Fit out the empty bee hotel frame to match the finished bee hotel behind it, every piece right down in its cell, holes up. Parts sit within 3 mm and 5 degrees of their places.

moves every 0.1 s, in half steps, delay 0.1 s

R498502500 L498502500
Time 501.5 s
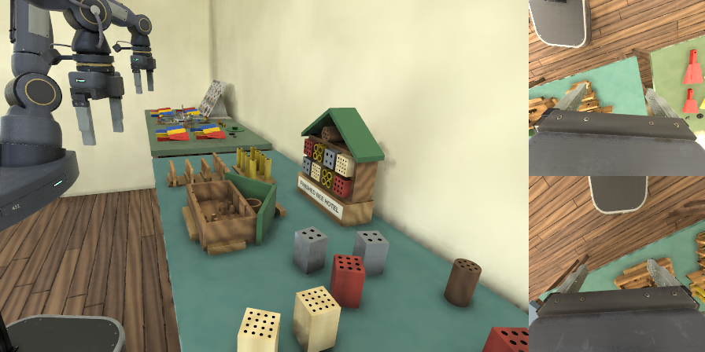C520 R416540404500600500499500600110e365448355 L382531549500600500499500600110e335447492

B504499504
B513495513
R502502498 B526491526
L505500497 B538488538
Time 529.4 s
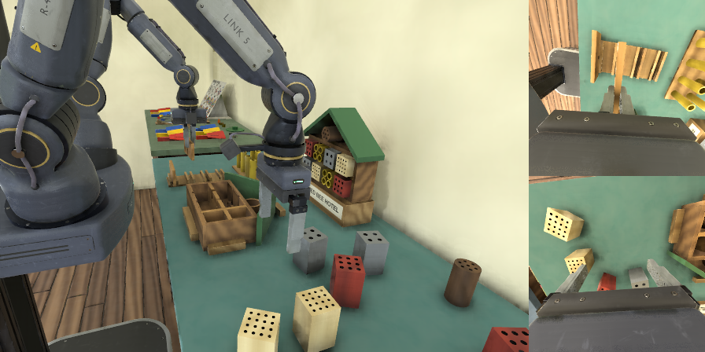C520 R508569365500600500462500592110e454456351 L436569501500600500588500548009e381456502

L551498421500446500500
L554500414500442500500
L555502408498438500500
L553502411498438498500
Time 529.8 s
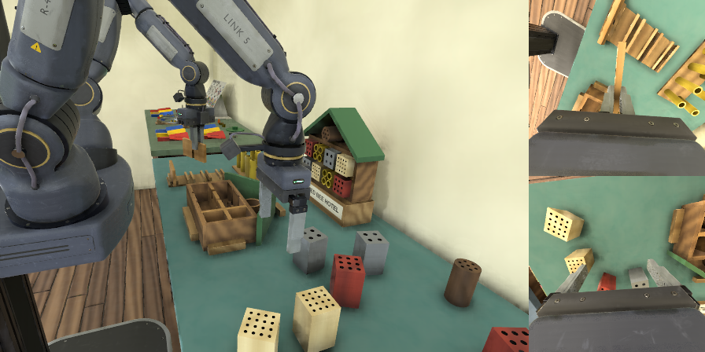C520 R508569365500600500462500592110e454456351 L447567484500600501563500578009e392456499

L553502411500440498500
L555502410500438500500
L555502412498440500500
L554502414498440498500e561514451
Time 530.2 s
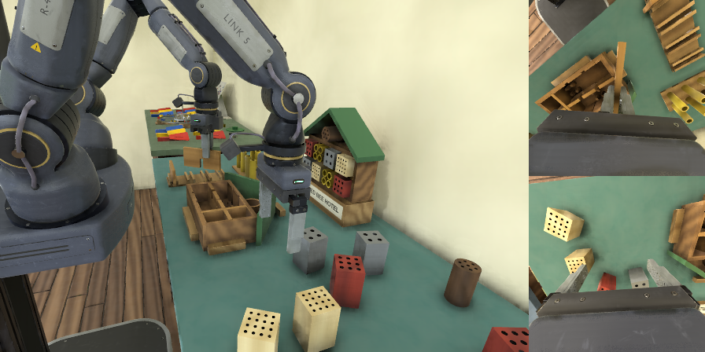C520 R508569365500600500462500592110e454456351 L459567464500600501521499598009e407457490

L552506417500442498500e559516449
L544514426500450500500
L536530441500460500500
L525542455498470498500
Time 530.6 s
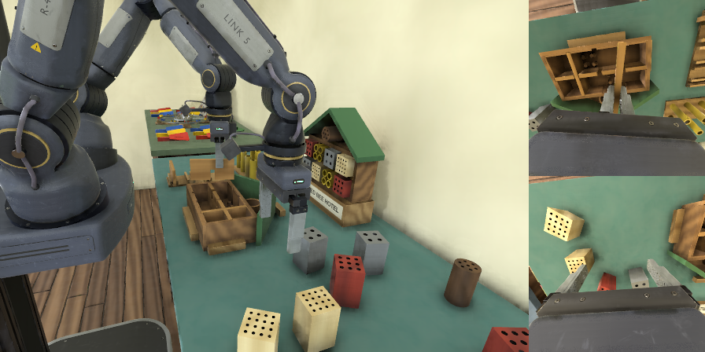C520 R508569365500600500462500592110e454456351 L470569446499600501479499598009e420461479

L517538472498480498500
L509526483500488498500
L504512490500494500500
hold
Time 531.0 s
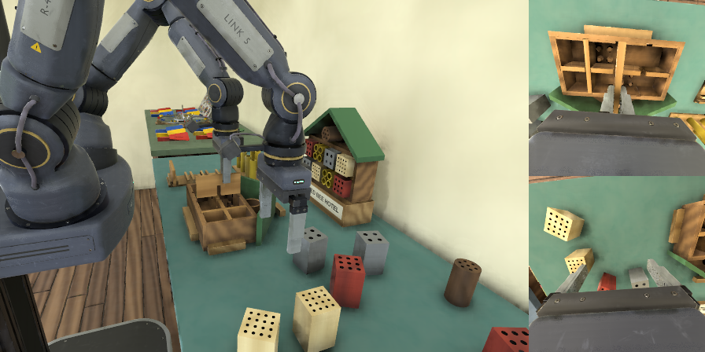C520 R508569365500600500462500592110e454456351 L475576439500600500462500593009e428465472

hold
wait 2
L498502500
L496504501
L496508501
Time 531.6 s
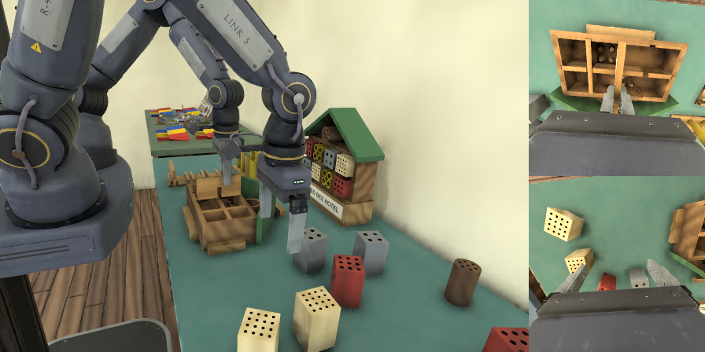C520 R508569365500600500462499592110e454456351 L475577438500600500462500592009e428465471

L498512502
L498514500
L498512500
L498510500
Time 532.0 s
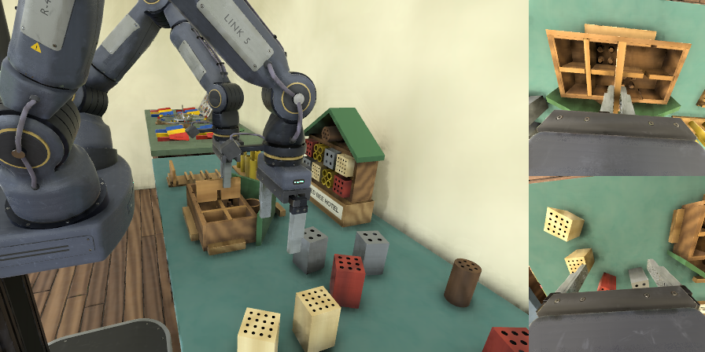C520 R508569365500600500462500592110e454456351 L475579438500600500462500592009e429466471

hold
hold
L498502500
L498510500
L498522500
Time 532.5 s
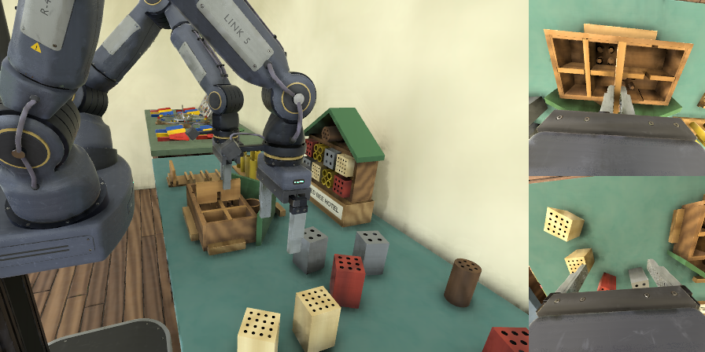C520 R508569365500600500462500592110e454456351 L475580438500600500462500592009e430467471

L498540500
L498552500
L498548500
L500538500
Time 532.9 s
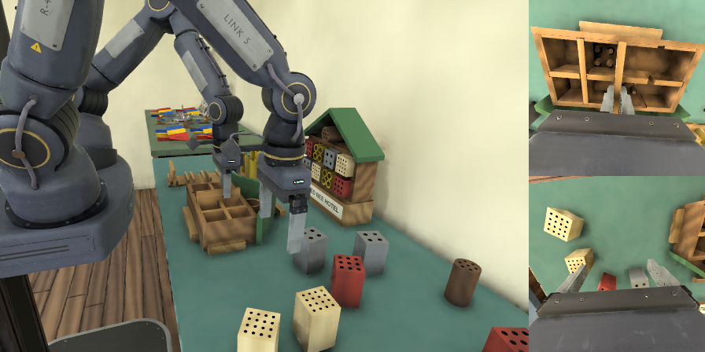C520 R508569365500600500462500592110e454456351 L475588438499600500462500592009e434471469

L498524500
L498512500500500498515
L498504500500500498508
hold
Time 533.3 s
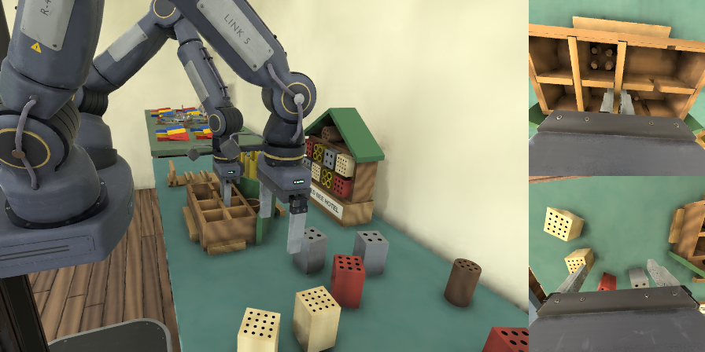C520 R508569365500600500462500592110e454456351 L475593438500600500462500592009e437473467

hold
L498500502500500500500
L498490502
L500474502
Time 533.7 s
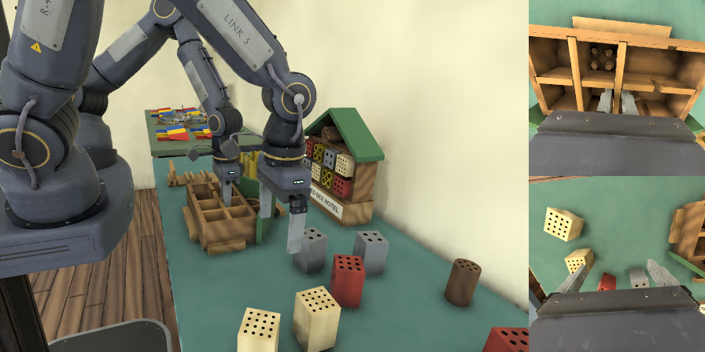C520 R508569365500600500462499592110e454456351 L475594438500600500462500592017e437474467

L498452500
L498436500
L495436503500502500500
L491444509500506500500
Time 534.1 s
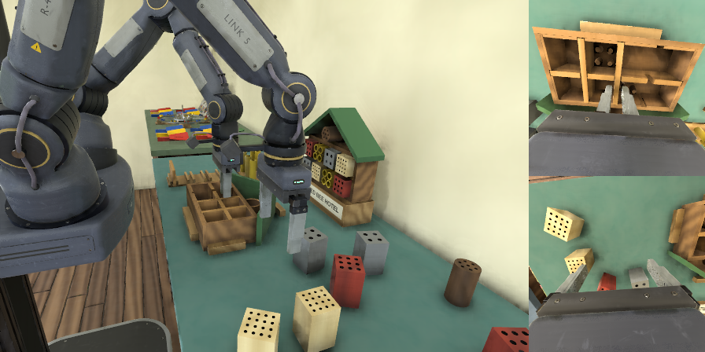C520 R508569365500600500462499592110e454456351 L475584438500600500462500592017e431468469

L476464522500518500500
L461484538500530500509
L446496558500542500500e459486556
L432500572500552500500
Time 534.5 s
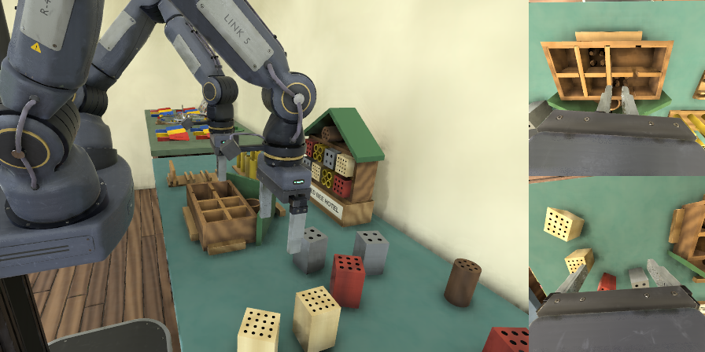C520 R508569365500600500462499592110e454456351 L470575443500600500474500597017e423463475

L426502579500558500500
L424502583500562500500
L420502584502564500500
L420502584502562500500
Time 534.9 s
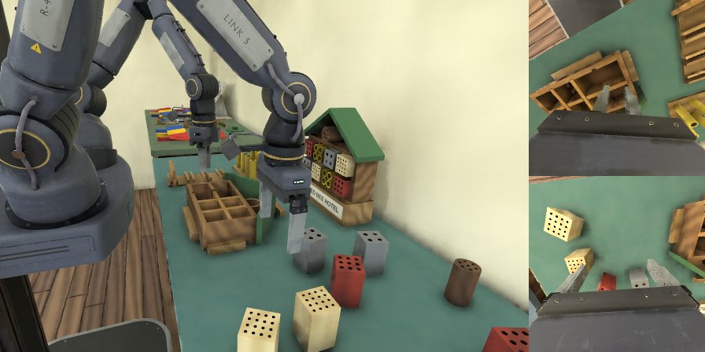C520 R508569365500600500462499592110e453456351 L455575460501600500517500599026e410459490

L422502583500562502500
L421502585500562502500
L422502583502562500500
L422502581502562500500
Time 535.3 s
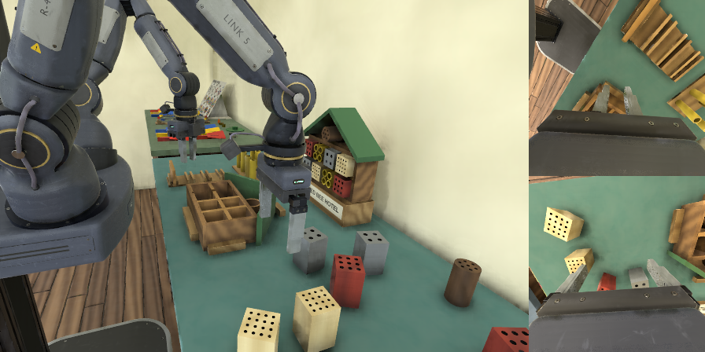C520 R508569365500600500462499592110e453456351 L438575479500600499560500580026e392456499

L434502570500554500500
L446502558500544500500
L461502542502534500500
L471506528502522500500
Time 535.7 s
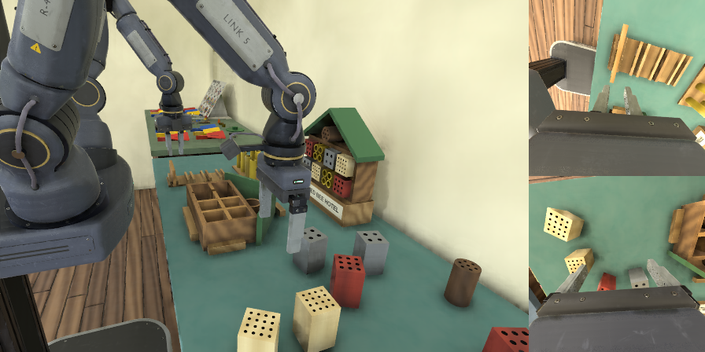C520 R508569365500600500462499592110e453456351 L424575495501600499587500550026e377454499

L483520516500514500500
L492532509
L495532503502502502500
L498524500
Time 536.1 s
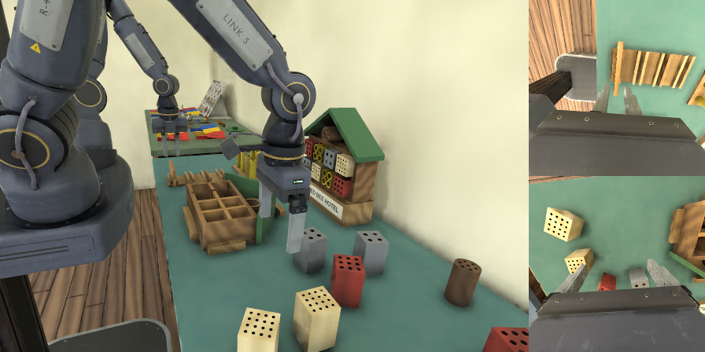C520 R508569365500600500462500592110e453456351 L419579499501600499592500539026e376455501

L500514500500500500500
L500506500
hold
hold
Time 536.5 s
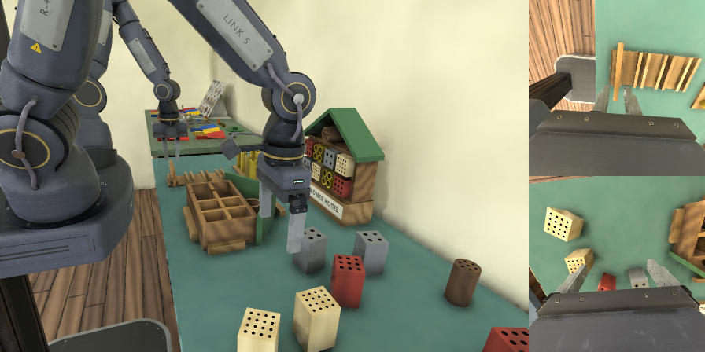C520 R508569365500600500462500592110e453456351 L419582499500600500592500539026e379457504

L498508500
L498514500
L500526500
L500536500
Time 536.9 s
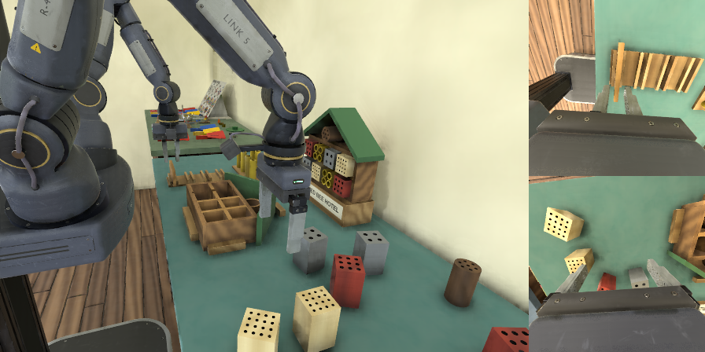C520 R508569365500600500462500592110e453456351 L419584499500600500592500539026e380457504

L500542500
L500540498502502498500e537524522
L500528498e526518516
L498518500500500500474e517510509
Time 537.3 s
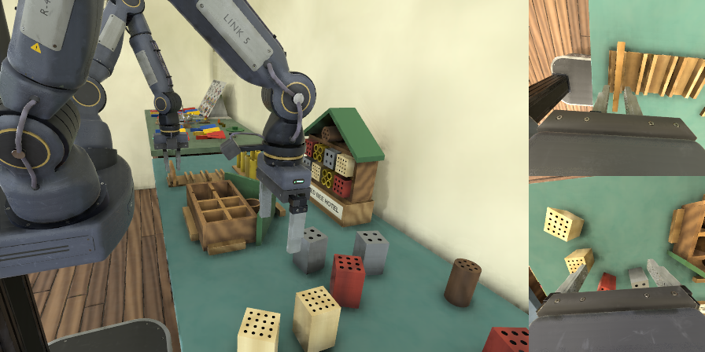C520 R508569365500600500462500592110e453456351 L420593499500600500592500538026e388462509

hold
hold
hold
hold
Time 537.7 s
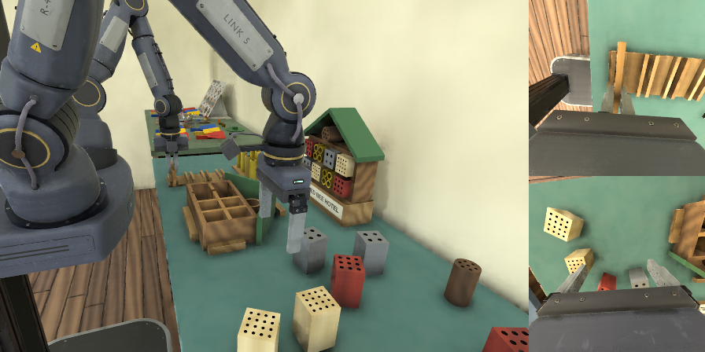C520 R508569365500600500462500592110e454456351 L420594499500600500592500538009e390464510

hold
hold
L498492500
L498478500
L500456500
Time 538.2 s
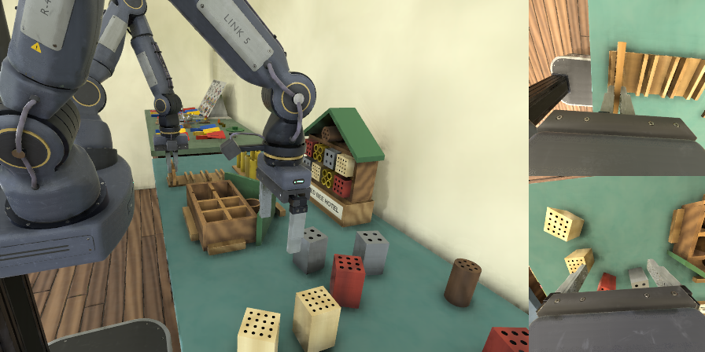C520 R508569365500600500462500592110e454456351 L419592499500600500592500538009e389463510

L500436498
L499424496500498500500
L501424494500496500500
L512434486500488500500
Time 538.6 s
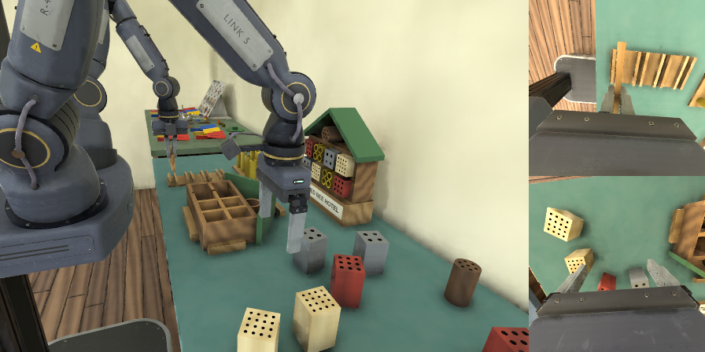C520 R508569365500600500462500592110e454456351 L420578499501600501592499539009e377456502

L524446476500478500500
L541470462498464500500
L550490453498454500500
R500502500 L560498445500446500500
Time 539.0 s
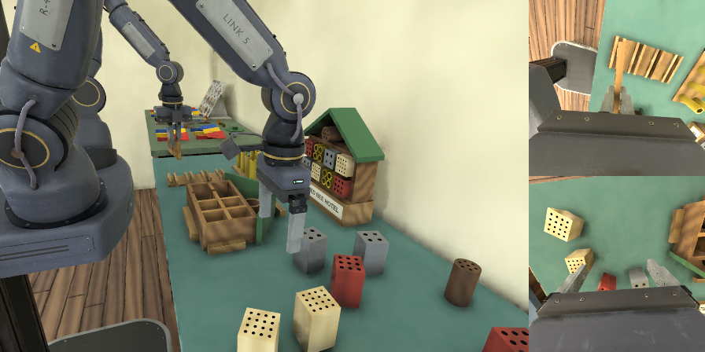C520 R507569365500600500462500592110e454456351 L426568492500600500582499558009e372452495

L563500439500442500500
L564502440498440500500
L567502436498438498500
L565502436500438498500
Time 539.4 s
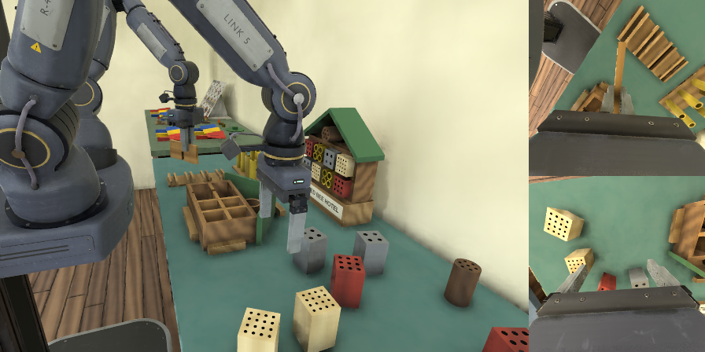C520 R508569365500600500462500592110e454456351 L441567479500600500549500587009e386454498

L565502438500438500500
L567500438498438500500
L564502440498440498500
L560508441500442498500
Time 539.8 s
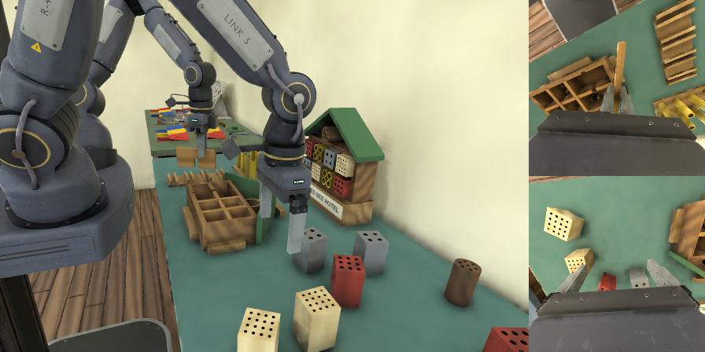C520 R508569365500600500462500592110e454456351 L455567465500600500504500600009e402457493

L553516448500448500500
L543530458500460500500
L531540469500472498500
L519536481498480498500e536520488
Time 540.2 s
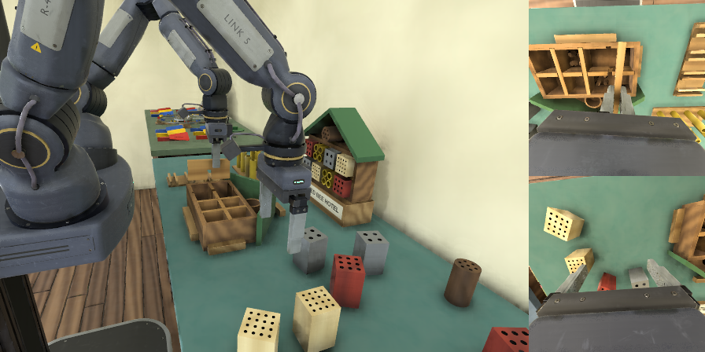C520 R508569365500600500462500592110e454456351 L466572455500600501470499595009e416460485

L510524489498488498500e523516496
L505512495500494498500
L503504496500498500500
hold
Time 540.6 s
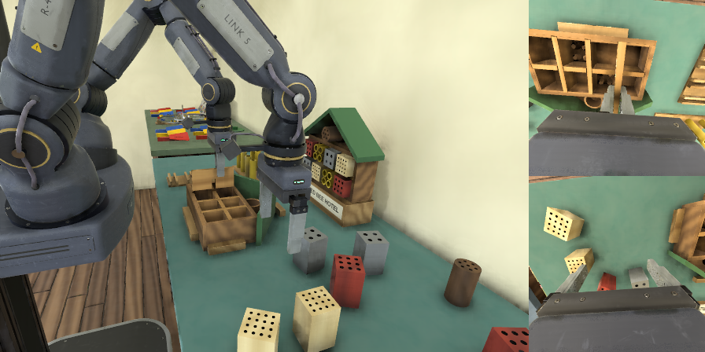C520 R508569365500600500462500592110e454456351 L469577452501600500462500592009e421463483

hold
hold
L496502499
L496506501
L498510502
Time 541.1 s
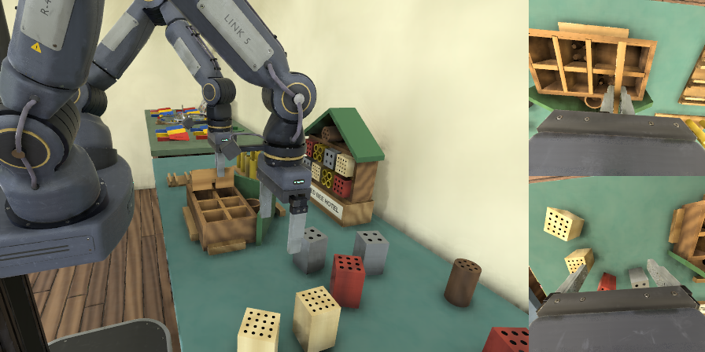C520 R508569365500600500462500592110e454456351 L469577452500600500462500592009e422464483

L498512502
L498512500
L498512500
L498512500
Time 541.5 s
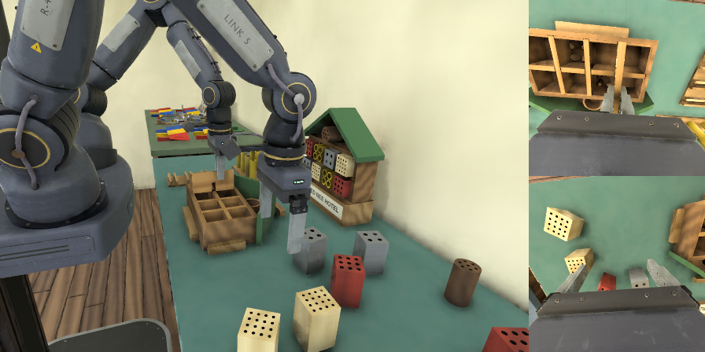C520 R508569365500600500462500592110e454456351 L469579452500600500462500592009e423464482

hold
hold
L498502500
L498510500
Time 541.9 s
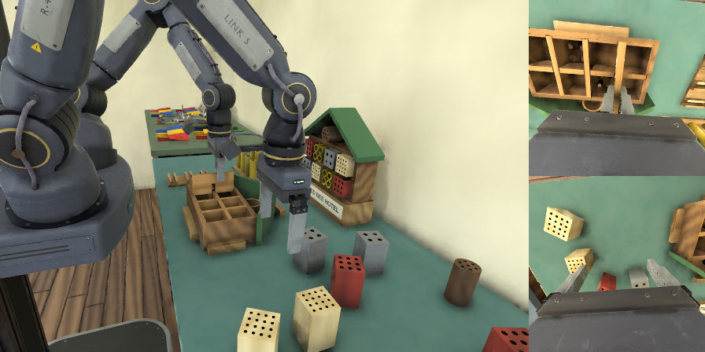C520 R508569365500600500462500592110e454456351 L469580452500600500462500592009e424465482

L498522500
L498538500
L498552500
L498550500
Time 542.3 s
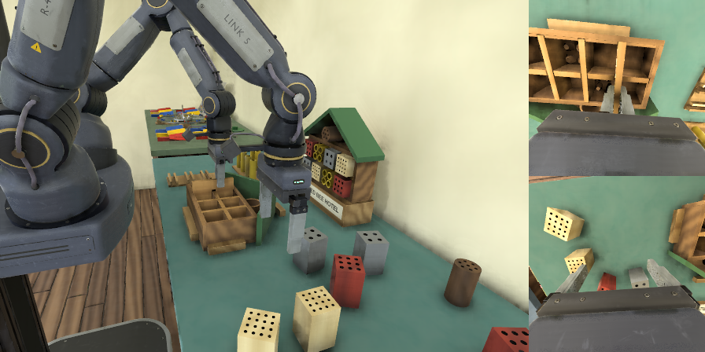C520 R508569365500600500462500592110e454456351 L469586452500600500462500592009e427467481

L498538502
L498522502
L498512500500498500515
L500504500500498500508
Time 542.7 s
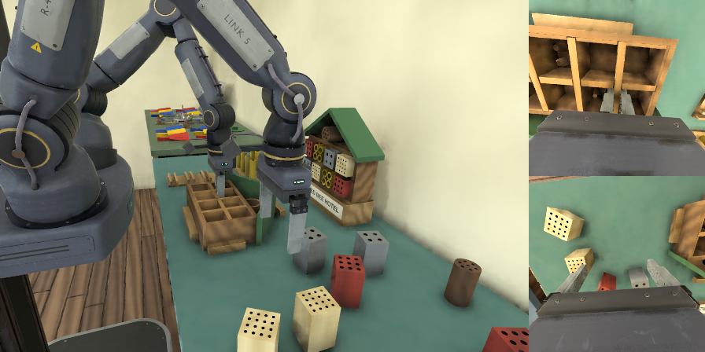C520 R508569365500600500462500592110e454456351 L469593452500600500462500592009e432471480

hold
hold
hold
hold
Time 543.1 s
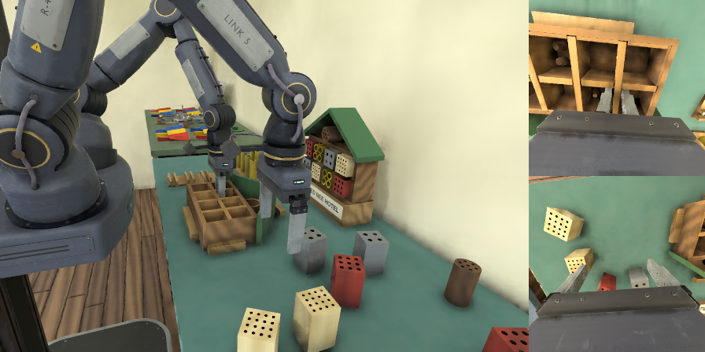C520 R508569365500600500462500592110e454456351 L469594452500600500461500592017e432472480

hold
L498490500
L498478500
L496458499
L498442500
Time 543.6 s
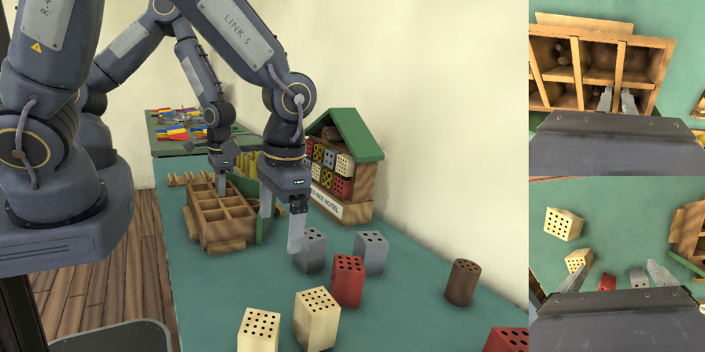C520 R508569365500600500462500592110e454456351 L469591452500600500461500592017e430470480

L500436502
L500442510
L506460525
L515480545500500500523
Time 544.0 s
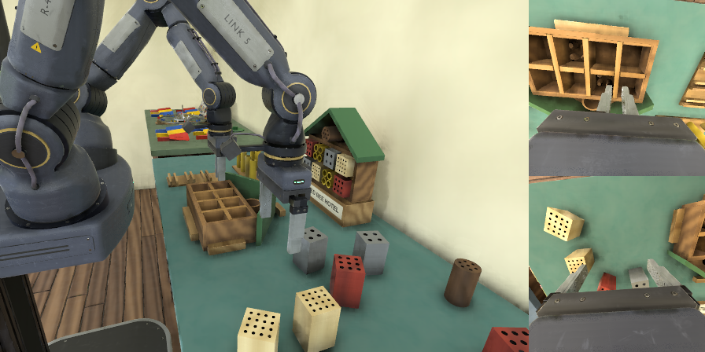C520 R508569365500600500462499592110e454456351 L469578453500600500461500592017e422464482

L523492569e490510539
L528498588e492518547
L534502605
L536502613
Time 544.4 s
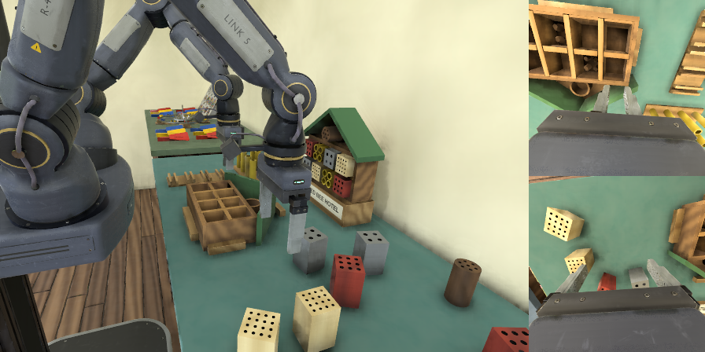C520 R508569365500600500462499592110e454456351 L474575468500600500461500592033e419465490

L538502618
L538502616
L535502607
L531502596
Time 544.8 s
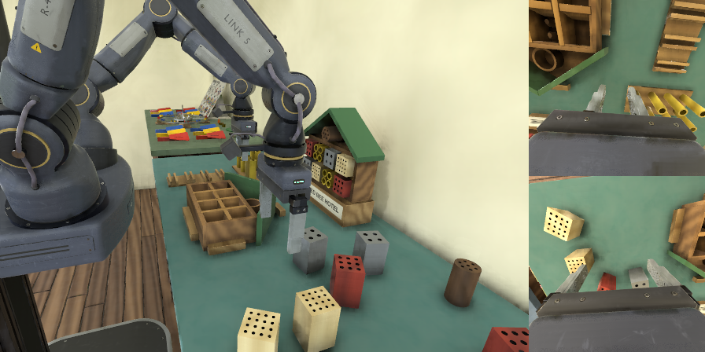C520 R508569365500600500462500592110e454456351 L483575493500600500461500592040e419471500

L525500573
L518502554
L511508534
L505510521
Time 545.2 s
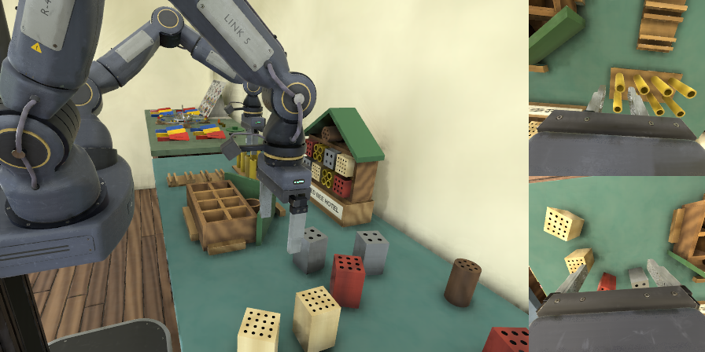C520 R508569365500600500462500592110e454456351 L489575510500600500461500592040e421478506

L502508511
L499504504
hold
hold
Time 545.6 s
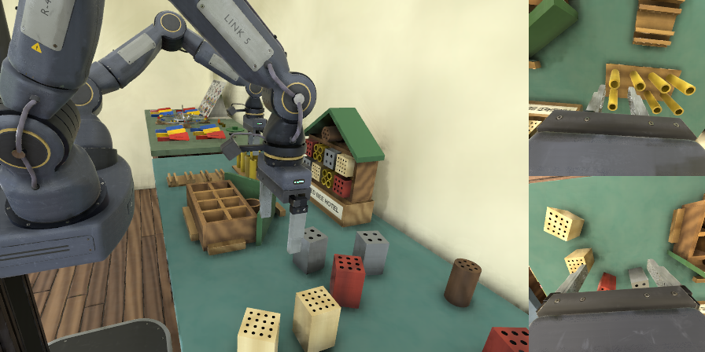C520 R508569365500600500462500592110e454456351 L490577513500600500461500592040e422480507

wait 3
L500500498
hold
L498500498
hold
hold
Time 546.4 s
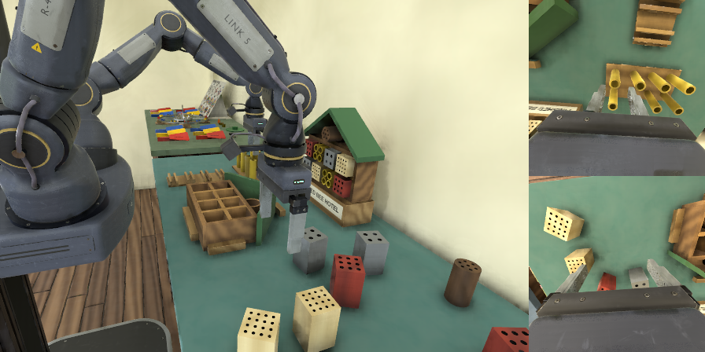C520 R508569365500600500462500592110e454456351 L490576513500600500461500592040e422479506

L499510496500502500500
L499522492
L499538494
L498548498
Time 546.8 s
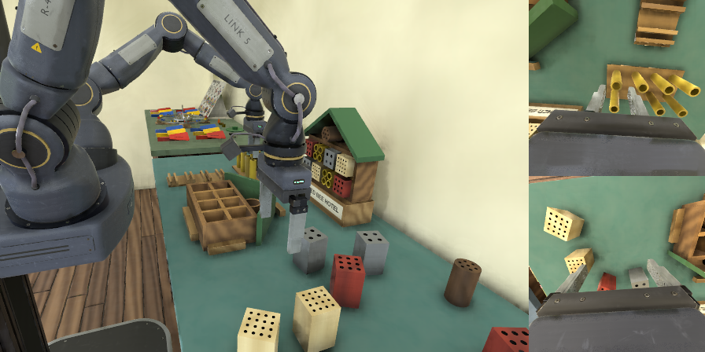C520 R508569365500600500462500592110e454456351 L490579512500600500462500592040e423480506

L498542500
L498528500500500500476
L498514500
hold
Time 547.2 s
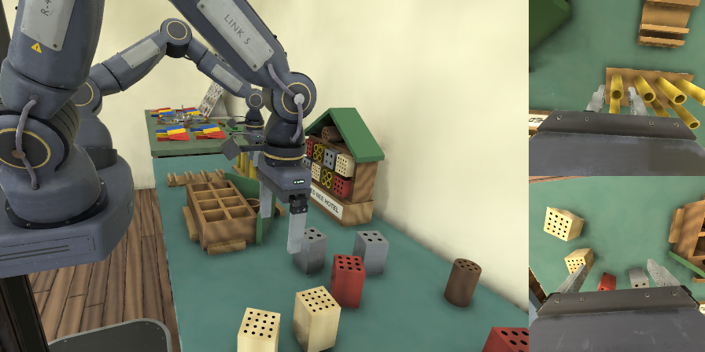C520 R508569365500600500462500592110e454456351 L490587512500600500462500592040e426484507

hold
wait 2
L498498498
L498490498500500500490
L498476500
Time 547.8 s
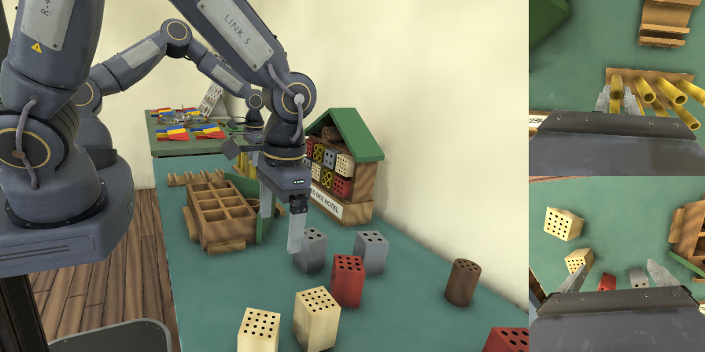C520 R508569365500600500462500592110e454456351 L490587512500600500462500592023e426485507

L498454500
L498434498e476470496
L494422485e473462492
L489420470e470456483
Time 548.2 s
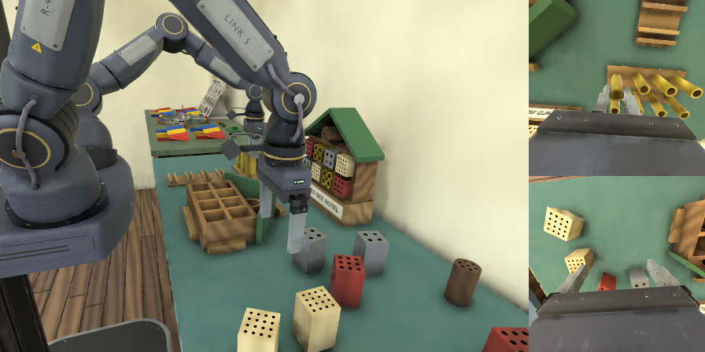C520 R508569365500600500462500592110e454456351 L490578511500600500462500592023e423480506

L483432443
L477448419
L472470398
L468488383
